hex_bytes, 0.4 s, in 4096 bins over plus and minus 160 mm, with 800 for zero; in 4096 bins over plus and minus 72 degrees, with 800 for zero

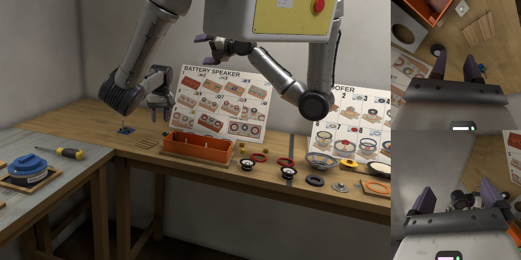R 40 157 1239, -87 21 44, 40 83 39, 94. L -112 422 1157, 0 100 0, -95 0 -31, 37. Base. Camera 519, 3 37 93, 100 -7 0

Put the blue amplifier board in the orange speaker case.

800800800800800800000401BD5848800807A8299E800800800
